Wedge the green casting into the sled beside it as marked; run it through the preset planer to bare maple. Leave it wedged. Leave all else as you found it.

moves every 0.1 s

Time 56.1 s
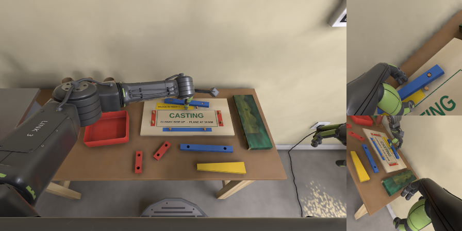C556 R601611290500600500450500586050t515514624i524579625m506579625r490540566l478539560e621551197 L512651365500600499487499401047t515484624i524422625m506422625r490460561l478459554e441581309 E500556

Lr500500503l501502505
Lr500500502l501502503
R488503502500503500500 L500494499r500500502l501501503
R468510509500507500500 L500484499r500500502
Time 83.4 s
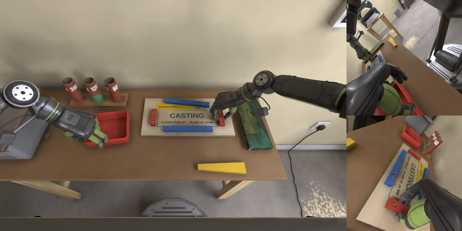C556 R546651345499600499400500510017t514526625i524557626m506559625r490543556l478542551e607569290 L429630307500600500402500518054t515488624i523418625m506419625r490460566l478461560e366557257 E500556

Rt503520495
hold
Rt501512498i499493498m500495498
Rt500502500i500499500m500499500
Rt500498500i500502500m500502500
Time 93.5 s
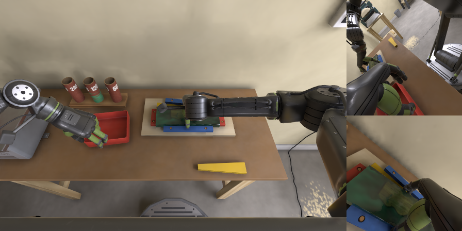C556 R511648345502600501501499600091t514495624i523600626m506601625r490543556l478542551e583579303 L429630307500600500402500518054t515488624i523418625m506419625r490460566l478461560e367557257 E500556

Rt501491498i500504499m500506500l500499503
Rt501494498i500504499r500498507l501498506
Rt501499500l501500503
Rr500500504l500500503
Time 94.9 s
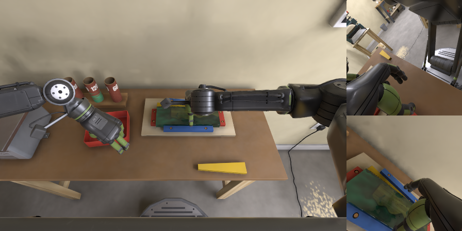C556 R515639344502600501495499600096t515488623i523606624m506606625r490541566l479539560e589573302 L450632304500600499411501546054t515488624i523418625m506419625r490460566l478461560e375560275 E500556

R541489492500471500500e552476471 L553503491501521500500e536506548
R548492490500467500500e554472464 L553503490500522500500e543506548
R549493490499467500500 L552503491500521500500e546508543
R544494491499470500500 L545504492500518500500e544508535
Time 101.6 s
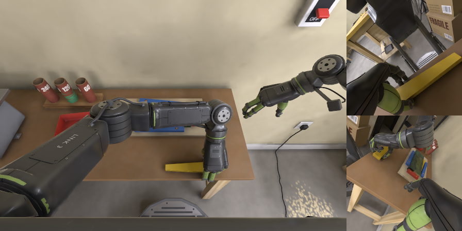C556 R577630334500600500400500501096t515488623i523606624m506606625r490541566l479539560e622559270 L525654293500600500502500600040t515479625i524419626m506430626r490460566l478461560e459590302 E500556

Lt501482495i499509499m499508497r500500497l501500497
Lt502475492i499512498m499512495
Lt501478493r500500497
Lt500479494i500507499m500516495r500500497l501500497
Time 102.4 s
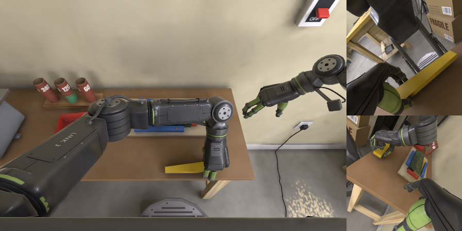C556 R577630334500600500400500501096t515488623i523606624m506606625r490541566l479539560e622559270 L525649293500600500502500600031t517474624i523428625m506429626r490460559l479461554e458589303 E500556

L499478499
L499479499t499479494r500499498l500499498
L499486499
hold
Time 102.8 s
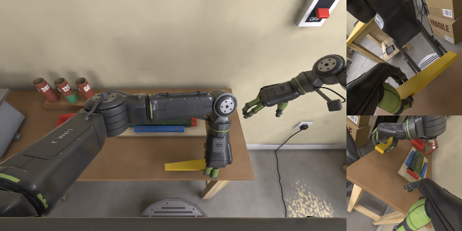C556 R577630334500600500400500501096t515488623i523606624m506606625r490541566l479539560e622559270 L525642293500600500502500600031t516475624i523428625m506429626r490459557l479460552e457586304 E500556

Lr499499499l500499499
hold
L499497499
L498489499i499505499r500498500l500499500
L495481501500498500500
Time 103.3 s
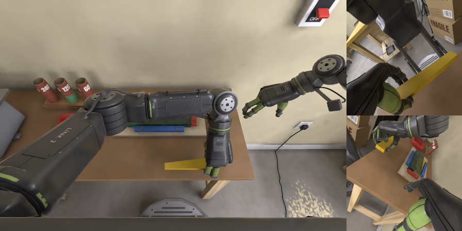C556 R577630334500600500400500501096t515488623i523606624m506606625r490541566l479539560e622559270 L525640293500600500501500600031t516475624i523428625m506429626r490457556l478458551e457586305 E500556

L488482507500489500500
L480488514500480500500e466497506
L472494519500475500500e456499504
L469497521500473500500e452501500
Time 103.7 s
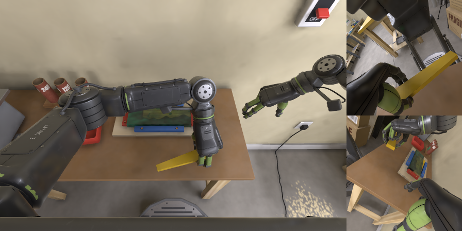C556 R577630334500600500400500501096t515488623i523606624m506606625r490541566l479539560e622559270 L516636300500600500472500596031t516475624i523428625m506429626r490457556l478458551e443584307 E500556

L469499521500472499500e453503496
L470499520500473500500e455501494
L471499520500473500500e456500491
L471499520500473500500e459500489
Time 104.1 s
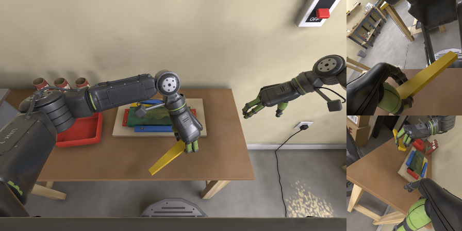C556 R578630334500600500400500501096t515488623i523606624m506606625r490541566l479539560e622559269 L504636309500600500435500576031t516475624i523428625m506429626r490457556l478458551e423585304 E500556

L470499520500473500500e461499487
L470500521500473500500e463498486
L470499520500473500500t498479494m500516494e464497484
L470499520500473500500e467497483
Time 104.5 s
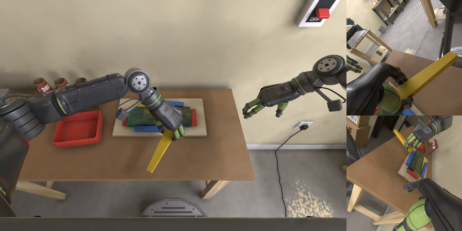C556 R578630334500600500400500501096t515488623i523606624m506606625r490541566l479539560e622559269 L491636318500600500410500544031t515475624i523428625m506429626r490457556l478458551e407584298 E500556

L471499520500473500500e470496483
L471499521500473500500e472495483
L471499520500473500500
L470499520500472500500
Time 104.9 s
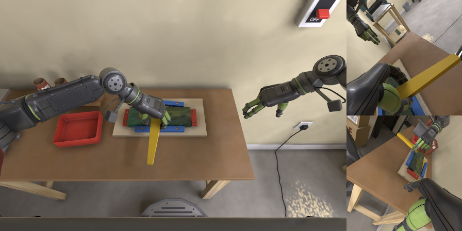C556 R578630334500600500400500501096t515488623i523606624m506606625r490541566l479539560e622559269 L479636328500600499400500504031t514475624i523429625m507429626r490457556l478458551e394582291 E500556

L470499520501473500500
L470498521501473500500
L470499520500473500500
L471499520500473500500
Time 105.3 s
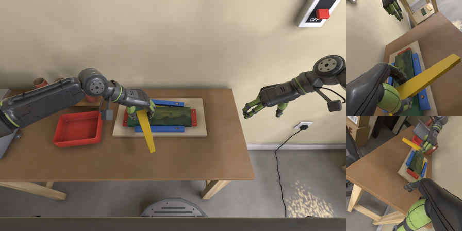C556 R578630334500600500400500501096t515488623i523606624m506606625r490541566l479539560e623559269 L466636337500600500407499464031t514475624i523429625m507429626r490457556l478458551e386580283 E500556

L471499521500473500500
L471499521501473500500t501478494m499517494
L470499520501472500500
L470499520500472500500
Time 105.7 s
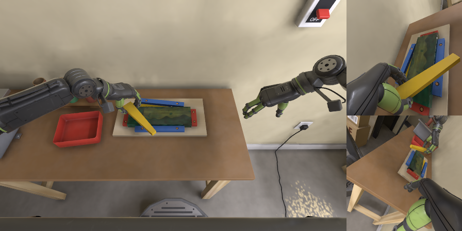C556 R578630334500600500400500501096t515488623i523606624m506606625r490541566l479539560e623559270 L453636346500600500429500430031t515475624i523429625m507429626r490457556l478458551e381579278 E500556

L471499520500473499500e496497496
L471499520500473500500
L471498521500472500500
L471499521500472500500
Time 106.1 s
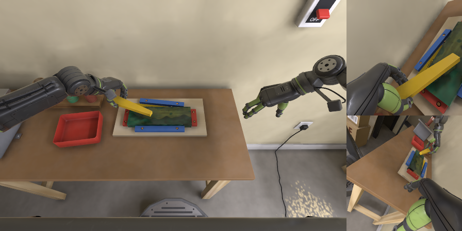C556 R578630334500600500400500501096t515488623i523606624m506606625r490541566l479539560e623559270 L441636356500600499463500407031t515475624i523429625m507429626r490457556l478458551e380578277 E500556

L471500520501473500500
L473503518500474500500
L482508512500483500500
L492511505500492500500
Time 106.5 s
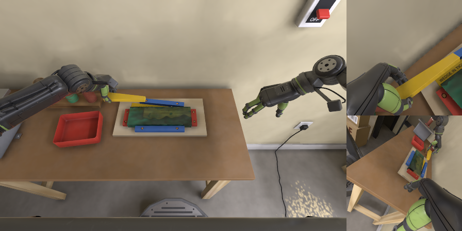C556 R578630334500600500400500501096t515488623i523606624m506606625r490541566l479539560e623559269 L431639362500600499493499400031t515475624i523429625m507429626r490457556l478458551e382581278 E500556

L498508501
hold
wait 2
L499499499
Rt500505501i500495501m500495500
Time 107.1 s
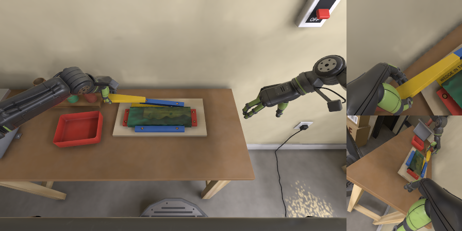C556 R578630334500600500400500501096t515488623i523605624m506606625r490541566l479539560e623559269 L431640363500600499494499400031t515475624i523429625m507429626r490457556l478458551e383582278 E500556

L500502499501501499500
Ri500494501m500495500 L502505499501501498500
Rt500506500i500495500m500495500 L502506498500502497500
Rt500506500i500495500m500495500 L502505499500502497500t502479494m499517493
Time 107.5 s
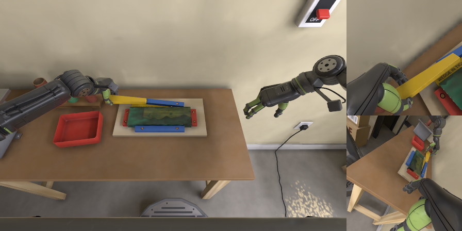C556 R578630334500600500400500501088t515495624i523597626m506599625r490541566l479539560e623559269 L432643362503600500492500400031t515475624i523429625m507429626r490457556l478458551e383583277 E500556

Rt500506500i501496500m500495500 L501505499
Rt500506500i501496500m500495500 L501504499
Rt500506500i500496500m500495500 L500506499
Rt500506500i500496500m500495500 L499509499
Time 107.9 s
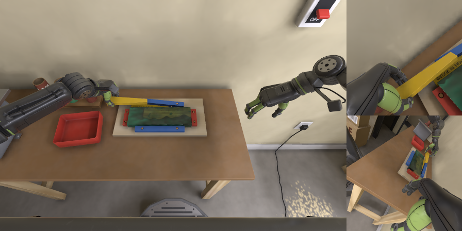C556 R578630334500600500400500501075t515503624i524592626m506593625r490541566l479539560e623559269 L432646362504600500491500400031t516475624i523429625m506430625r490457556l478458551e383584277 E500556

Rt500506500i500496500m500495500 L499511499
Rt500506500i500496500m500495500 L500510499
Rt500505500i500496500m500495500 L503509498t499478494
Rt500505500i500496500m500495500 L506507498
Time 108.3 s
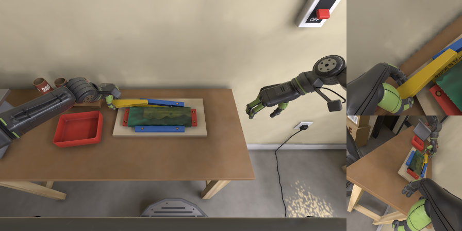C556 R578630334500600500400500501063t515509624i524587626m506587625r490541566l479539560e623559269 L433650362504600500491500400031t516475624i523429625m506430625r490457556l478458551e384586277 E500556

Rt500505500i500496500m500495500 L510503499
R500499499i500496500m500495500 L513500499e505501506
Rt500504500i500495500m500495500 L516499498
Rt500504500i500495500m500495500 L515498498
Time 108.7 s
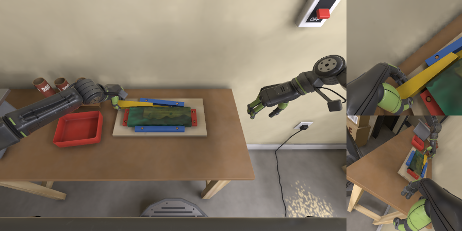C556 R578630334500600500400500501052t515514624i524582626m506581625r490541566l479539560e623559269 L439651362504600500491500400031t516475624i523429625m506430625r490457556l478458551e386587279 E500556

Ri500495500m500495500 L509499498
Rt500503500i500495500m500495500
Rt500503500i500495500m500495500
Rt500504500i500495500m500495500
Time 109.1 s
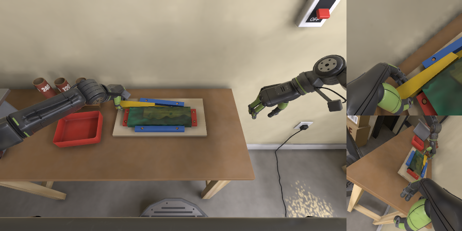C556 R578630334500600500400500501042t515518624i524576626m506575625r490541566l479539560e623559269 L441651362504600500491500400031t515475624i523429625m506430625r490457556l478458551e387588280 E500556

Ri500494500m500495500
Rt500504500i500494500m500495500
Rt500504500i500494500m500495500
Ri500494500m500495500
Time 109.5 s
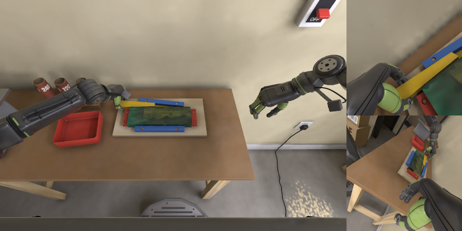C556 R578630334500600500400500501031t516522624i524568626m506569625r490541566l479539560e623559269 L440651362504600500491500400031t515475624i523429625m506430625r490457556l478458551e387588280 E500556

Rt500504500i500494500m500495500
Rt499504500i500494500m500495500
Rt499504500i500494500m500495500
Rt500504500i500494500m500495500
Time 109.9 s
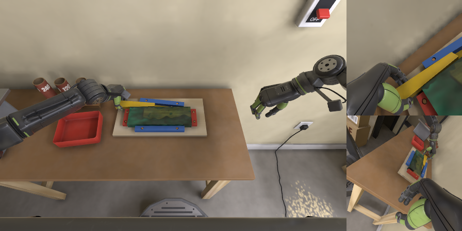C556 R578630334500600500400500501020t515527624i524561626m506563625r490541566l479539560e623559269 L440651362504600500491500400031t515475624i523429625m506430625r490457556l478458551e387588280 E500556

Rt500504500i500494500m500495500
Rt500505500i500494500m500495500
Rt500505500i500494500m500495500
Rt500505500i500494500m500495500 Lt499488497i500502499m500509497
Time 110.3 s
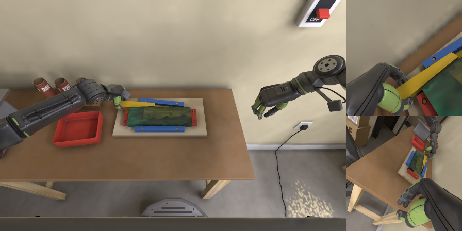C556 R578630334500600500400500501008t515532624i524554626m506556626r490541566l479539560e623559269 L440651362504600500491500400031t515475624i523429625m506430625r490457556l478458551e387588280 E500556

Rt500505500m500495500 Lt500499500i500501500m500501500
Rt500505500i500497499m500495500 Lt500502500i500498500m500498500
Rt500505500 Lt500504500i500496500m500496500
Rt500505500 Lt500508500i500492501m500493500r500501502l500501501
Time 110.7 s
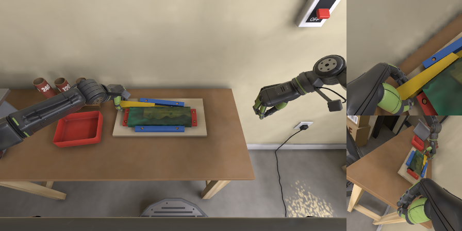C556 R578630334500600500400500501000t515538624i524550625m506551626r490541566l479539560e623559269 L440651362504600500491500400037t515479624i523426624m506427625r490457556l478458551e387588280 E500556

Rt500505500 Lt500508500m500493500r500502503l501502503
Rt500502500m500499500 Lt500505500i501498501m500496500r500502506l501502506
Rt501508497i499496499m500495498r500500499l500501499 Ll500500504
R491500503t502520491i497490496m499490494r500500497l501500498 L500496499l500500502
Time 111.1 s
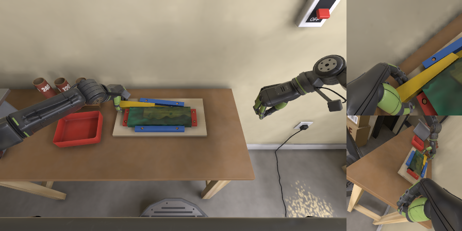C556 R578630334500600500400500501000t515541624i524550625m506550625r490541565l478539559e623559269 L440651362504600500491500400048t515485625i524422626m506421625r490459562l478460556e387588280 E500556

R472503511t503525489i496487495m499488493l501500497 L500489499r500500502l500500502
R457505517t501515494i497492497m499493496r500500497l501501497 L499483500r500500502
R452505519t501505499i499497499m501498499r500500497l501501497 L499482500i500499500r500500502
R452505520t500498500i500499499m502502501r500500497e476505533 L499485499r500500502l501500501
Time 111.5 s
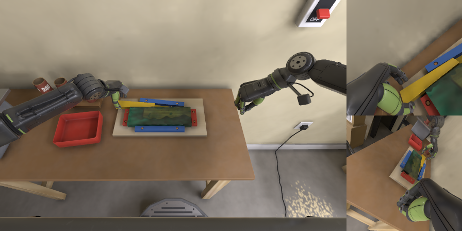C556 R560633341500600499400500501000t516544623i524551626m505548624r490541561l479540556e617561279 L441645362504600500491500400048t515485624i524422626m506421625r490459564l478460558e386586280 E500556

R453505519m501502501r500500497l500500498e474504532 L499491499
R454504519501499500500r500501498e471504532 Lr500501501l500500501
R453505518m500501500l500501499e469506530 Lr500501501l500501501
R453505519r500501500e467507528
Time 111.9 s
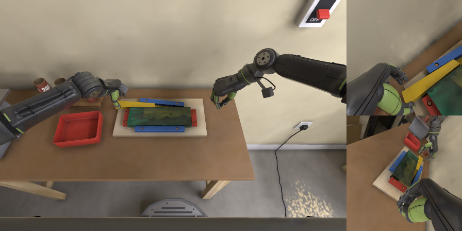C556 R540636350500600500400500500000t516543623i525551625m506549624r490541559l479540554e605563293 L440644362504600500491500400049t515485624i524422626m506421625r490460566l478461559e386585280 E500556

R454505519r500500501l500500501e464508527
R453506519t499500500e460508526
R451506520e455509525
R458509517e457510521
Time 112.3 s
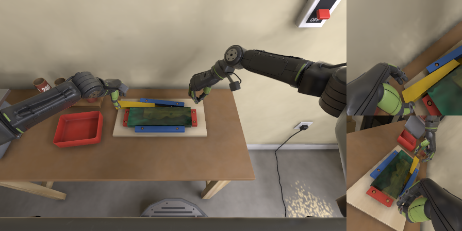C556 R520639359500600500400500500000t516543623i525551625m506549624r490541560l479540555e588567304 L441644362504600500491500400049t515485624i524422626m506421625r490460566l478461560e386585280 E500556

R471513511
R485513505
R495506501
hold
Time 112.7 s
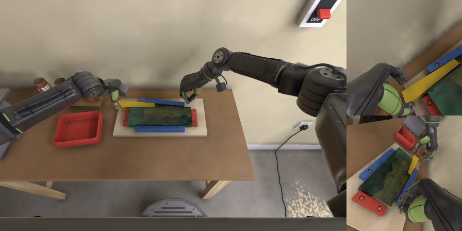C556 R514643361500600500400500500000t516543623i525551625m506549624r490541560l479540555e579570307 L441643362504600500491500400049t515485624i524422626m506421625r490460566l478461560e386585279 E500556

hold
R501499499500499500500
hold
L501499499
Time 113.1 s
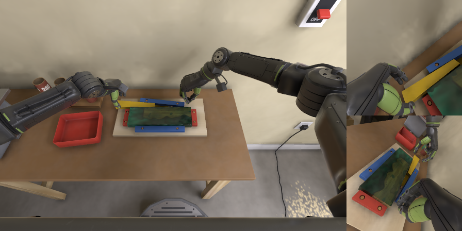C556 R514643361500600500400500499000t516543623i525551625m506549624r490541560l479540555e578570307 L441643362504600500491500400049t515485624i524422626m506421625r490460566l478461560e386585279 E500556

hold
Rm499501501
R503499499 L502498498
Rt500500499 L503498499
R502499499m500501500 L502499499
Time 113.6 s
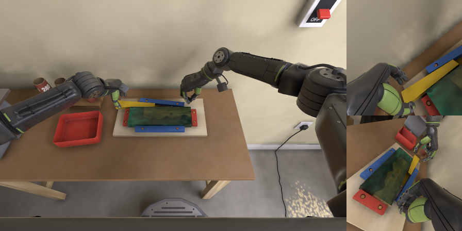C556 R514644361500600500400500499000t516542623i524551625m505549625r490541560l479540555e579570307 L441643362504600500491500400049t515485624i524422626m506421625r490460566l478461560e386585280 E500556

hold
hold
Rm501500500 L498498499500511501500t500496500i500504500m500504500
Rt500501500 L496498499500521503500t500495500i500506500m500505500
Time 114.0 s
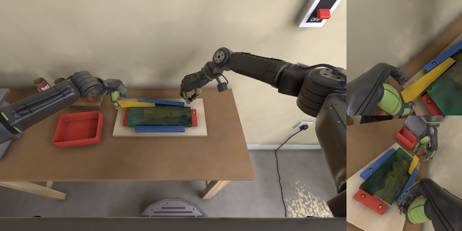C556 R514644361500600500400500499000t516542622i524550625m505550625r490541560l479540555e579570307 L440643361503600499481500402045t515484625i524423626m506423625r490460566l478461560e386584279 E500556

Ri499498500 L494498500500524504500t500495500m500505500
L494499499499525504500t500495500i500506500m500505500
Rm500499500 L494499499500525504500t500496500i500506500m500505500
Ri499498499 L495499499500525504500t499496500i500506500m500505500
